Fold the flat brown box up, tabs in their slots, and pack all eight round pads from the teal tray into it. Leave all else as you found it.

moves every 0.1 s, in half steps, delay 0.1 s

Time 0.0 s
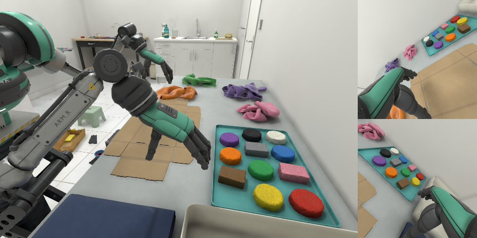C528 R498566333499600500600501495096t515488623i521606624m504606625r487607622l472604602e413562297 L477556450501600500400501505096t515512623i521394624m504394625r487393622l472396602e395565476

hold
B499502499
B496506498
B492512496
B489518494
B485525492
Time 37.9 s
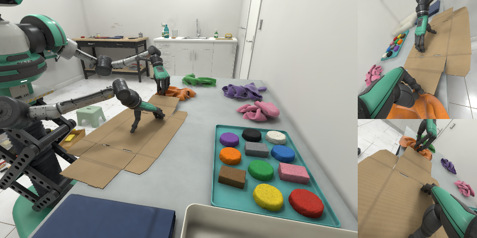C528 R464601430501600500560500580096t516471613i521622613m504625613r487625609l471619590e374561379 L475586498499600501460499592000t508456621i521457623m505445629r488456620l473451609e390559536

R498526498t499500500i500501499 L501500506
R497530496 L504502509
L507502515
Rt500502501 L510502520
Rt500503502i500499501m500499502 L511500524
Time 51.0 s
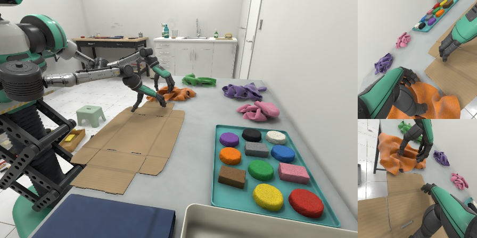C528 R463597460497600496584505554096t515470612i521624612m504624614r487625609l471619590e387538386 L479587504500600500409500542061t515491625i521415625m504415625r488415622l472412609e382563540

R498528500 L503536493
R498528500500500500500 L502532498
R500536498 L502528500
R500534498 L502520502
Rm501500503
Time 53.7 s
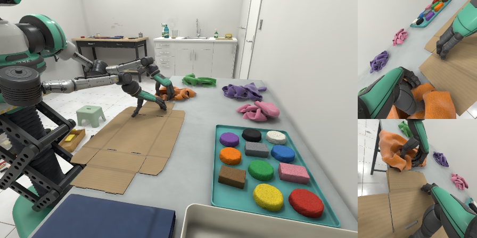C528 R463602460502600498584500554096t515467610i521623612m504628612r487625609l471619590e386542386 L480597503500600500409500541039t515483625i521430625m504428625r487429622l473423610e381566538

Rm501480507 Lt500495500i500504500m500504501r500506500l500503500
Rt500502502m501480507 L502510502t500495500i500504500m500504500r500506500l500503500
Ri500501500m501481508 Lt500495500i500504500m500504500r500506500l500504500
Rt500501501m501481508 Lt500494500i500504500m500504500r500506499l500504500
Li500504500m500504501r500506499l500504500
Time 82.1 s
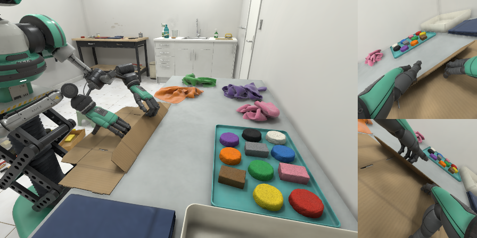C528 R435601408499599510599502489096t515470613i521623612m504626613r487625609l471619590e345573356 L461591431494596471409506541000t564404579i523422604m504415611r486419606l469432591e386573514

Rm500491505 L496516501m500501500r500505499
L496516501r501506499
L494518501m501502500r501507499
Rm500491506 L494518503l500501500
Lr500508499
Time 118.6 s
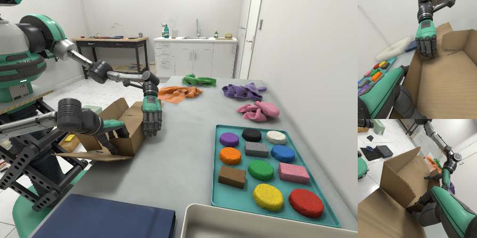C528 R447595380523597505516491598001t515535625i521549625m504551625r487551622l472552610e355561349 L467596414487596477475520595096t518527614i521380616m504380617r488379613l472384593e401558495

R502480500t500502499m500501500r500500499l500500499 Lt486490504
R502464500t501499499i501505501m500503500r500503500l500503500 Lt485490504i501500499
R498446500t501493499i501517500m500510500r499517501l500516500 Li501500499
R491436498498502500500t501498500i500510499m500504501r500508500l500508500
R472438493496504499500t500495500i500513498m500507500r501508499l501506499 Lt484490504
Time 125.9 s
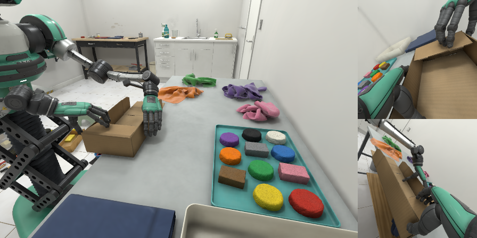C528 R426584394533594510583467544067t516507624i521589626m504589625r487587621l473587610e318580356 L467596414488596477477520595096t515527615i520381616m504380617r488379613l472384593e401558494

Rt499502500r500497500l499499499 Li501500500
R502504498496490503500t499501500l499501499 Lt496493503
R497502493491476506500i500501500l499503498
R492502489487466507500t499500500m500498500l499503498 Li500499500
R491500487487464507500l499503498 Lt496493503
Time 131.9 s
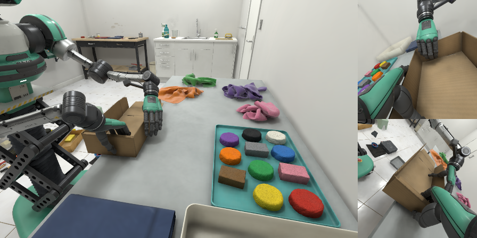C528 R446596379517598494519503598005t516539622i521558624m504559624r488563620l472560609e357561350 L468596415487596476475520595096t515527614i521380615m504380617r488379613l472384593e401558495

R505500503504498497500t502525489r500498500
R505500503506500497500t502526488i499488496l501498499
R503500504506500497500m500494497l501497499
R503500504506500497500t502525488m500493497r500498500
R505500503506498497500l501498499
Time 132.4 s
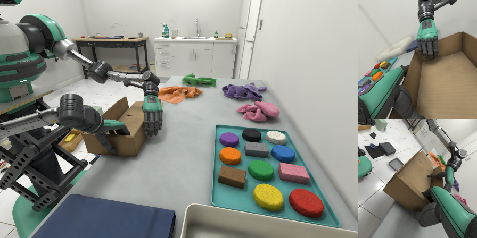C528 R446596379519598498518499598004t516540622i521558624m504559625r488561621l472560609e356561350 L468596415487596476475520595096t515527614i521381616m504380617r488379613l472384593e401558495

R505500503506498497500
R505500503506500499500
R505500503506500497500
R505500503506500497500 Lt493493504
R504500501506500497500
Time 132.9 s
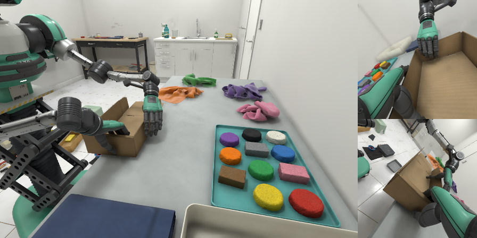C528 R446596379521598502516494599004t516540622i520558624m504559625r488560621l472560609e355562350 L468596415487596476475520595096t515527614i521381616m504380617r488379613l472384593e401558495

R504500501506500497500 Li502500501
Rr500497499l500498500
Li502500500
Lt492492503
Rl501496499
R503498504499502496500t501521491i500489496m501494498 Li502501501
R501498506495502485500t501518493i500491497m501495498r500498499
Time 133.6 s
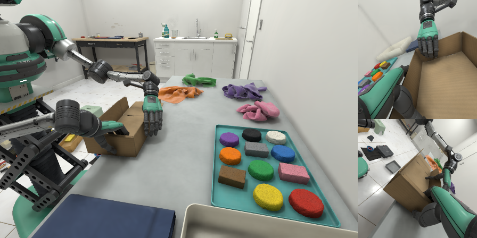C528 R446596379522597505516492598004t516540622i520558625m504559625r487560621l472561609e354563350 L468596415487596476475520595096t515527614i521380615m504380617r488379613l472384593e401558494

R500498508493502473500t500515494i500493497m501496498l501497499
R500498508492502467500t500514495i500494498r500499500 Li502502500
R500498510490504467500t500513495i500495498m500498499
R500500510490504467500t499513495i499496498l500499500 Li501502500
R500502510490504467500t499513495i499497499 Li501500500
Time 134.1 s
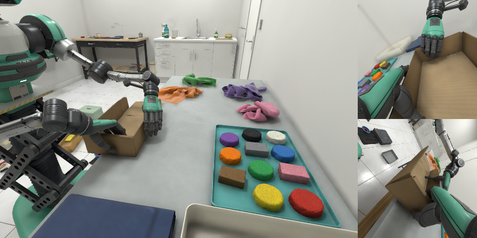C528 R446595379544590496517496599005t516538623i521557624m505559625r487560621l473559609e345566348 L468596415487596476475520595096t515527614i522382616m504380617r488379613l472384593e401558494

R500504510488504468500t499513495m500499499
R500508510488504470500t499512496i500498500m500499500
R500512510491504473500 Li501500500
R502516508492502479500t500514495l500499500
R502520508495500487500m500498499
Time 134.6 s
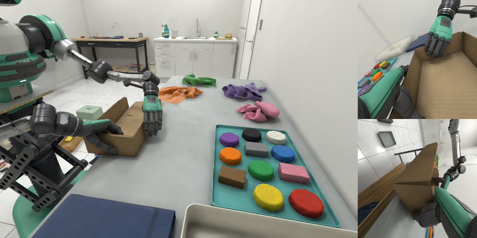C528 R446595380565575486520501598006t515536624i521557624m505558625r487559621l472559609e334570346 L468596415487596476475520595096t515527614i521381615m504380617r488379613l472384593e401558494

R501528506496500491500t500514495i500499500 Li502500501
R503536506t501513495i500496498
R503540506 Li502500501
hold
R503538504i500498499
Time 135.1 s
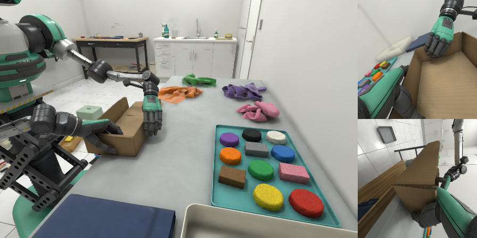C528 R446596380566573483522502597006t515535624i521556624m504557624r487559621l473558609e332571347 L467596415487596476475520595096t514527615i521379615m504380617r488379613l472384593e401558494

Lt494492503
Li503503502
hold
hold
Lt494493503i503504502
hold
Lt495493503
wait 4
Rt502512497i500499500
hold
Rt502511497
R502536502500496490500 Lt496493504
Ri500499500
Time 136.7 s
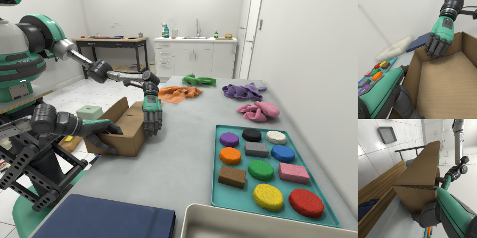C528 R446596380566573483522503597007t514535624i521556624m504557624r487559621l473558609e332571347 L468596415487596476475520595096t514527614i521380615m504380617r488379613l472384593e401558494

Li502503502
Rt502511497
Rm499500500
hold
Rt502513495i500498499m500499499
Rt503522491i500493497m501497498r500499500l500499500 Li502502501
Rt504526489i499491496m501496498r500498500
Rt504527489m500495498
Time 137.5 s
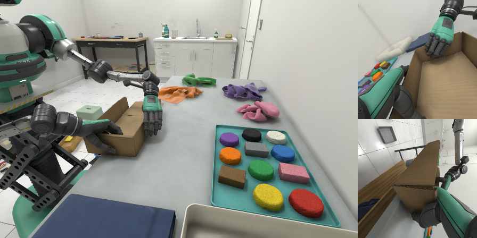C528 R446596380566573482523503597005t514536623i521555623m504557624r487559621l473557609e332571347 L468596415487596476475520595096t515527615i521381616m504380617r488379613l472384593e401558494

R503536504t504526489r501498499l500499500
Rr501498499
hold
Rr500499500 Lt495492503
hold
Li502501501
Ri500492497
Rt504524490m500497499
Rt503521492i500494498 Li502502501
Rt503519492i500495498m500498499
Rt503518493i500496498
Rt503517494i500497499 Li502502501
Rt503516495m500499500
hold
Ri500497499
Rt503516495
hold
Rt502515495i500498499
Rt502514495
Rt502513496i500499500m501500500r500501500
Rt502512496
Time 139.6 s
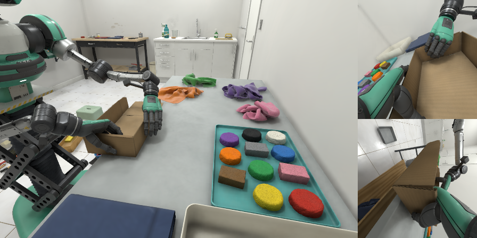C528 R446596380566573483523503597006t514535624i521555623m504556624r488557621l473556609e332571347 L468596415487596476475520595096t515527614i521380615m504380617r488379613l472384593e401558494

Rt502511497i500499500
Ri500499500 Li501502502
Rt502510497
Rr500501500
Rm499500500
Li502503502
hold
Ri500500499r500501500 Li502504502
Rt502512496i500499499 Lt496493504
R504538501t502515495i500497499m501499499
R504540501 Li503503501
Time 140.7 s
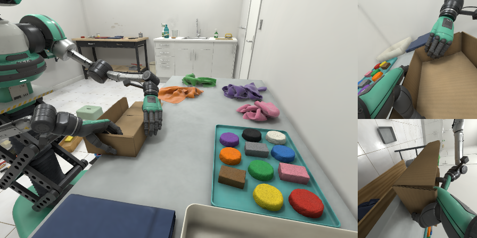C528 R446596380566573483522503597007t514535624i521556624m504557624r488559621l473556609e332571347 L468596415487596476475520595096t515527614i521381616m504380617r488379613l472384593e401558494

R502542502 Lt496492504
R504544501
R504546501t503515495 Li503501501
hold
R504548501 Li503500501
hold
Li502501501
hold
Rt503514496i500498499 Lt495492503
Rt503512496i500499499 L500524500493502497500
Rt502511497 L502524500493498497500
Rt502510497i500499500m499500500 L504524501494496499500
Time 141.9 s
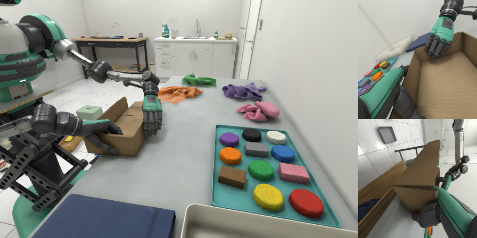C528 R446596380565574482523503597006t514535624i521556624m505557624r488559621l473556609e332571347 L467596415487596476475520595096t515527614i521380615m504380617r488379613l472384593e401558494

Ri500500501r500501500 L506526501494496499500
Rt502509497 L506526501493494497500i501502501
L506526501493494497500
Rt503509498 L506526501i499500500
Ri500500499r500501501 Lt497493503i498499499
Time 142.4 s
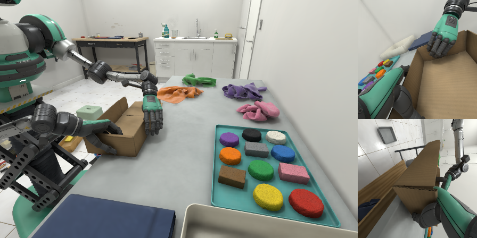C528 R446596381565574483523503597007t513534624i521556625m504557624r488560621l473556609e333571347 L468596415490596476469520593096t514526614i523382616m504380617r488379613l472384593e400559496

hold
R504548501 Lt497494503i499499499
Rr500499500
Rm500500501
hold
Rr500499500
R504546499t502509498 Lt497494503
R504540501500496490500t502508498
R504534501
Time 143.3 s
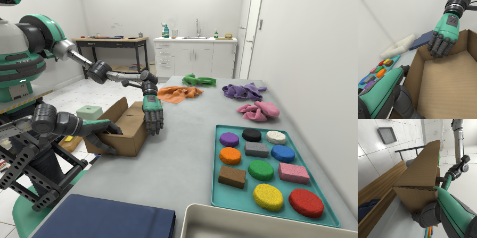C528 R446596381565574483523503597008t513534624i521557624m504557625r488560622l473556609e333571347 L468596416490597476469520593096t515526615i521380615m504380617r488379613l472384593e400559496

R504526501500496492500r500499500
R504520501m501500500
R504514501500498492500i500500501
R505506503501500494500
R505502503499500496500t502507498 Lt496493504
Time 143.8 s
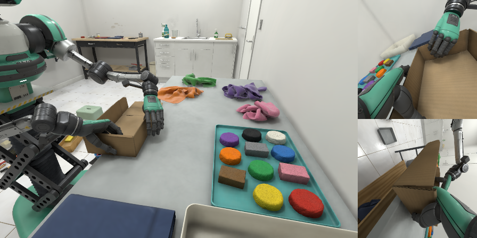C528 R446596381565574483523503597008t514534624i521557624m504558625r488559622l473556609e333571347 L469596415490597476469520593096t516527614i521380615m504380617r488379613l472384593e400559496

R505500503
R503500504502498498500 Lt495492504
R503500504
Rt500507498 Lt494491504
R503500504500500498500t501507498
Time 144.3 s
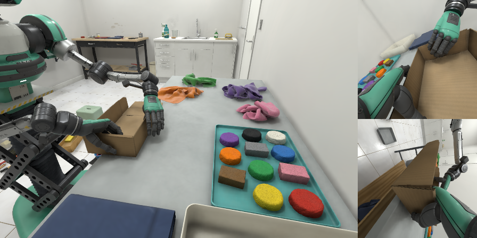C528 R446596380565574483523503597008t515534624i521557625m505558625r488559622l473556609e333571347 L469596415490597476469519593096t517528614i521380615m504380617r488379613l472384593e400559496

Lt493491504
hold
R503502504t500509497i500499499r500499500
R505502503504494497500t500512496i500498499m500499499
R506500501507488495500t501513496i500497499 Lt493491504
R508500500509484494500t501514496m500498499r500499499
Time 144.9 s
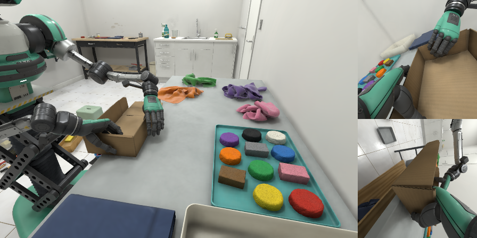C528 R446595381566573484521502598008t516534624i521556624m505557625r488558622l473556609e332571347 L469596415490597476469519593096t516528614i521380615m504380617r488379613l472384593e400559496

R510502500509484492500t499514496 Lt493491504
R508506498509486492500
R508510498507488495500t498515495i500498499 Lt493491504
R507514497505490495500
R506520497 Lt493491503
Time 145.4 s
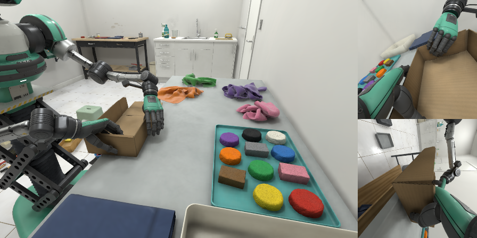C528 R447594381570572494512496599008t519532625i521554624m505556624r488557621l473556609e333570346 L469596415490597476469520593096t515527614i521380615m504380617r488379613l472384593e400559496

R506524497
R506530497
R506534497
R506538497 Lt495493503
hold
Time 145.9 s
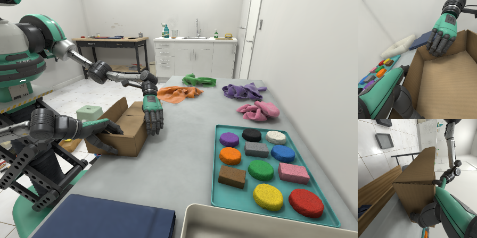C528 R447595381569572494513496599008t518532625i521553623m505556624r488557621l473556609e333570346 L468596416490597476469520593096t514526614i521380615m504380617r488379613l472384593e400559496

hold
hold
R506530499502492491500t499514496i500501500r500501501 Lt496493504
R506522499503494493500t499513497i500501501m500501501
R506516501503494493500t499511497i500502501 L504526499492500502500t496493504
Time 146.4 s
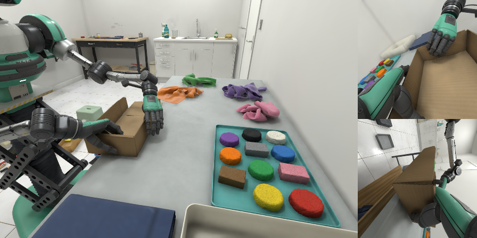C528 R447595381568573494513496599008t517532625i521554623m505556624r488557621l473556609e334570346 L468596416490597476469520593096t514526614i521380615m504380617r488379613l472384593e400559496

R506508501503496493500
R505502503t499510497 L502526502492498502500
R505498503503498495500t499509497i500501500 L504526501492496502500
R505498503 L505526503492494502500
L503524504490496502500t495491504
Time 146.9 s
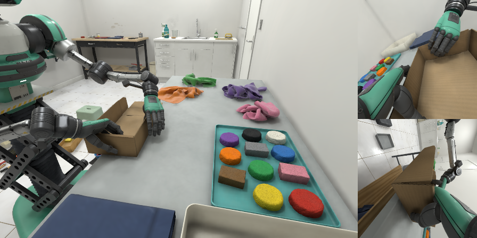C528 R447595381568573493514496599009t517532625i521556624m505556625r488558622l473556609e333570346 L469596415489597477466518592096t515528614i521380615m504380617r488379613l472384593e400559496

Rt499509498 L500524502
hold
hold
R504502501500500500500 L504502501500500500500t495491504
hold
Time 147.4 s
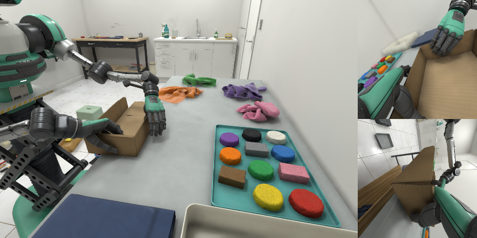C528 R447594381569573494514495599010t517532625i521557624m505556625r488558622l473556609e333570346 L470596415488596476463518591096t515528614i521380615m504380617r488379613l472384593e400559496

R502502502
Lt499497501
Lt499498501
Rt499508498 L496510501494500499500t500498500
R498500500502496498500 L494520501489500498500t501499500
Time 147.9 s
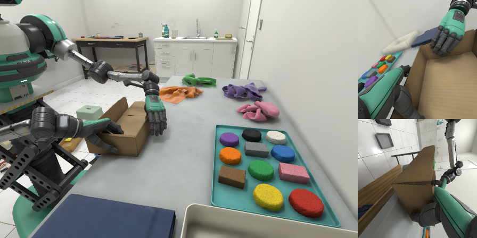C528 R447595381568573493514496599008t517533625i521557624m505557625r488558622l473556609e333570346 L471596416488597478463516591096t512523616i521380615m504380617r488379613l472384593e401558496

R496500501 L491530504487498498500t502499500
R496500501 L493534503490494502500
L497536505495492505500t504499501
Lt506499502
Lt507499502
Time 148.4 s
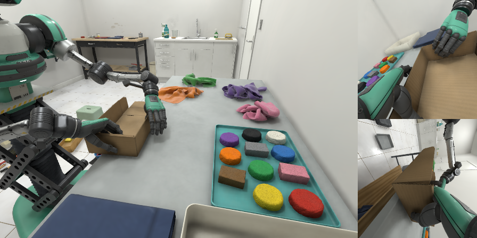C528 R446594381568573494513495599008t516534625i521557624m505557625r488558622l473557609e333570346 L471596415488596475460519590096t510525615i521380615m504380617r488379613l472384593e400559496

Lt507499501
Lt507499501
R504502501t500509497i500499500r500499500 L493530503t507498501
R506504501499496496500t500514495i500496499m500498499 L493526503
R506506501t500515495 L493522503t507498501
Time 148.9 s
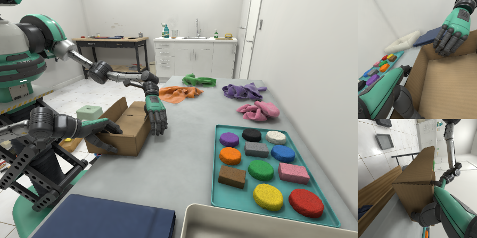C528 R446594381568573494513496599008t516534625i521557624m505557625r488558622l473557609e333570346 L471596416488596476460517590096t513526615i521380615m504380617r488379613l472384593e400559496

R508508498499496496500t500516495i500495499m500497499r500498499l500499500
R508512498501496496500t500515495i499496499
R508518500
R508522498501498496500l500498499
R506528499499498496500r500499500 Lt504497501
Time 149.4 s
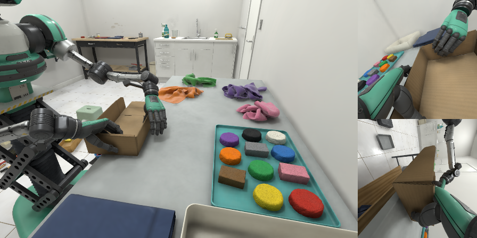C528 R447594381570572495511496599005t516535625i521555624m505556625r488557621l473557609e333570346 L470596416488596475460518590096t516527615i521380615m504380617r488379613l472384593e400560497

R508534498l500499500
R508540498
R508542498
R508542498 Lt504498501
R508542498
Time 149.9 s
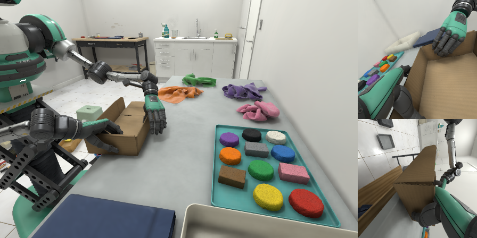C528 R447595381569572494511497599005t515535624i520555624m504556625r488557621l473557610e333570346 L470596417488596474460519590096t515526615i521380615m504380617r488379613l472384593e400560497

Rt502515495
hold
hold
R506530499 L499504496
R504522499501498496500t503516494i500496498 L497482496t504498502
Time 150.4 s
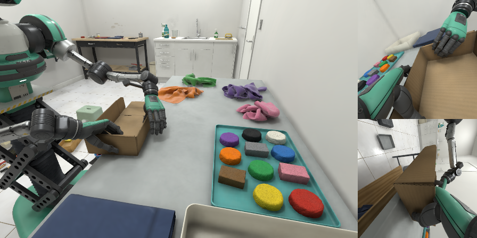C528 R447595381569572494512497599005t514535624i520555624m504556625r488557621l472557610e334570346 L470596416488596474460519590096t515526615i521380615m504380617r488379613l472384593e400560496

R504514499 L502448498
R500508500501498496500 L504422499t498501500
R500504500 L505410503t497502499
R500500502502500498500 L502412508498496500500t497499501i500502502m500503502r500503502l500503503
L490434524498486502500t498492504i500507505m500508505r500509506l500508507
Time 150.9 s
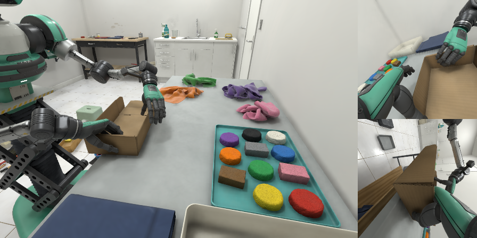C528 R447595381568573494511497599005t514536624i520556624m504557625r488557622l473557610e333570346 L470585416488595472459521589096t518525616i521380615m504380617r488379613l472384593e401559499

R500502502502502498500 L480462543501478504500t499488507i500512508m500512508r500512508l500511508
R498502500500512498500 L473488558501472504500i500513507m500512506r500512506l500510507
R498502498500524498500t501512497i500496499 L468498565501468504500i500514506m500512504r500513503l500509506
R498502498502524498500t500504499i500499500m500499500r500499500l500499500 L464502568501464504500t500493502i500513502m500512501r500512501l500508504
R498500500502516498500t500499500i500501500m500501500r500501500l500501500 L466502566501464504500t500489502i500509501m500506500r500506500
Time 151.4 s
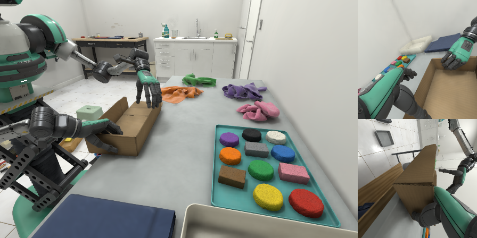C528 R447595380568572488520497598005t514536624i520556624m504557625r488557622l473557610e331571346 L465572428492595469441520578096t515514622i521395624m504395625r488395621l472397603e396563513

R502502500500506500500i500502500l500501500 L466502566501466506500m500505500r500504500
R506500499498500500500t501499500i500502500m500502500r500502500l500502500 L466502568501466506500t500499500i500499500m499500500
R512496500496498503500t501498500i500503500m500503500r500503500l500502500 L466502568501466506500t500498500i500499500m500502500
R513490502495496507500t500495500i500506500m500507500r500507500l500506500 L466504566501464506500l501502501
R508470500499498516500t500489500i500512501m500512500r500512500l500511500 L466504566503464504500i500501500
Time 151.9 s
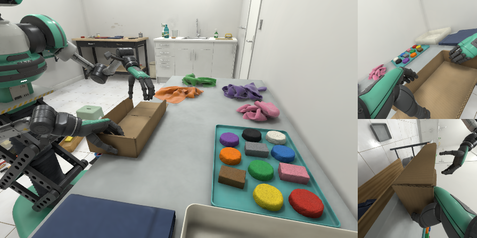C528 R447595380567573484526498597011t515533624i520558624m504559625r488560622l473560610e332571347 L456572445499595468419518555087t515505624i521403625m504403625r488403622l472403606e384569529

R502450500507502523500t500485500i500517501m500516500l499516500 L466502568503466504500
R496434501512506528500t500483500i500519501m500517500r500512500l500514500 L466502568501466506500
R495432507516506531500t500482500i500519500m500516500r500516500l499520499 L466502568501464506500
R497440517517508533500t500482500i500518500m500517500r500522500l500519497 L466502566503464506500
R497452529515508534500t501482500i500517500m500518500r500520499l500517495 L469502563503468506500
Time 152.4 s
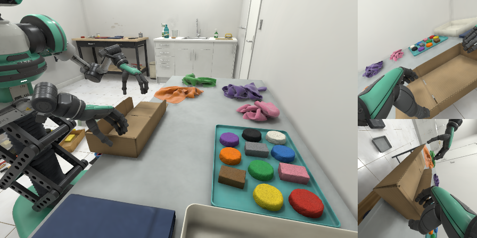C528 R447582381550586488528498596054t514513625i521582626m504581625r488578622l472581610e343566345 L447573463506595469405515526084t515502624i521404625m504404625r488403622l473405607e371571541

R501468545511508535500t501485500i500514500m500516500r500517499l501510496 L481504540501480504500
R503480558511508535500l500507497 L493504516
R507490568511508535500l499507497 L500502502
R507498570511508535500t500499500
R509512566508508531500
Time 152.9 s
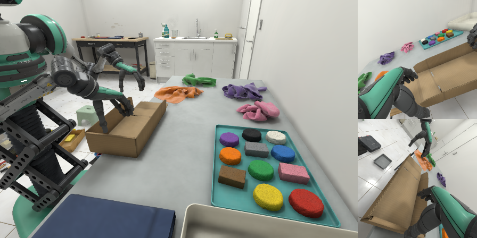C528 R447575393520598496536497593095t515492624i521602625m504602625r488602621l473599605e358560351 L443573471509595470401512511084t515502624i521404625m504404625r488403622l473405607e364570545

R507528556507508525500
R503554538505504515500
R501578518502502508500
R501592506
R500588500
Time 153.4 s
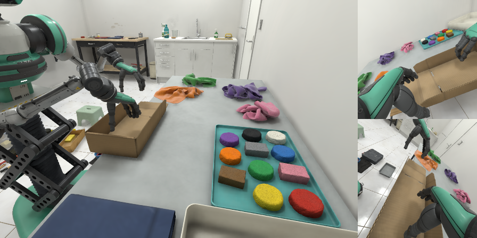C528 R447585406500600500541500591095t515492624i521602625m504602625r488602621l472601604e365561360 L443573472508595471401512512084t515502624i521404625m504404625r488403622l473405607e365570545

R500570500
R500550500
R500528500
R497526496m499502501
hold
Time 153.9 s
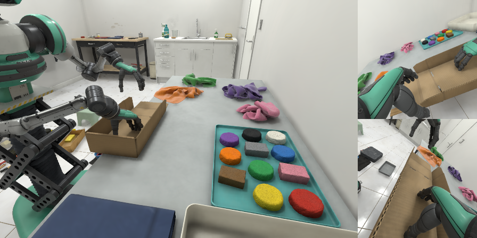C528 R448599406502600501541498591096t515491624i521602625m505601624r488602621l472601604e361565362 L443573471509595471401512512084t515502624i521404625m504404625r488403622l473405607e365570545

hold
hold
Rm499503502
L504498499
Rm498504502
hold
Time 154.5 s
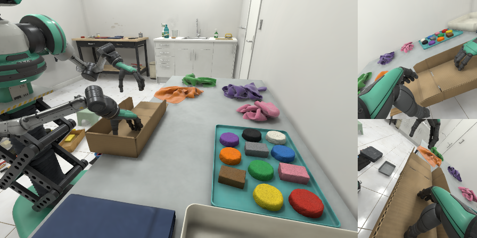C528 R448599406502600502541498591096t515491624i521602625m505601625r488602621l472601604e361566361 L443573472508595471401512512084t515502624i521404625m504404625r488403622l473405607e365570545

Rt500502500
Rm498505501
Rt501502501
L504522499502498502500
Rm498505501 L508562498503498504500
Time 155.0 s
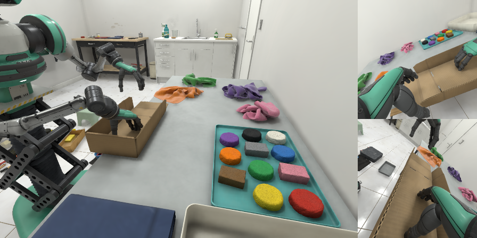C528 R447598406503600502541497591096t515491624i521602625m504601625r488602621l472601604e361566361 L443572471509595471401512512084t515502624i521404625m504404625r488403622l473405607e365570545

R500526498m498506501 L515586495503498507500
L525586491504500509500
L542566486504502511500
L562544482503502514500
Rm499507501 L572522470503502514500
